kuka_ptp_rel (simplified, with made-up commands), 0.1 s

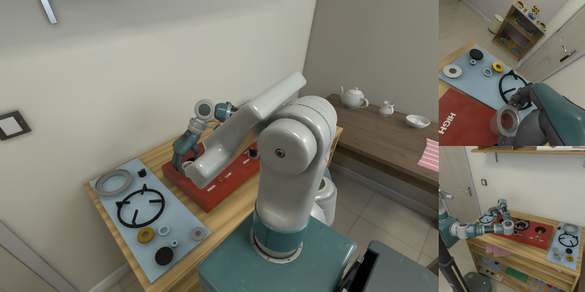R joints 79 59 -69 100 111 -74 -44, 504 -155 998, 0 1 -100, 12 99 1, 49, tips 15 14 124, 23 78 125, 6 78 125, -10 42 56, -22 41 52. Torso joints 657. Base. Camera -24 183 1558, 57 -55 -61, -71 -70 -4

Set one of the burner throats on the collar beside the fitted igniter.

PTP_REL {A1 -0.28, A2 -0.42, A3 0.53, A4 -4.22, A5 0.71, A6 -1.91, A7 -3.87}
GRIP(34.5)
SET_ring({ring_x -0.9, ring_y 1.1, ring_z -1.1})
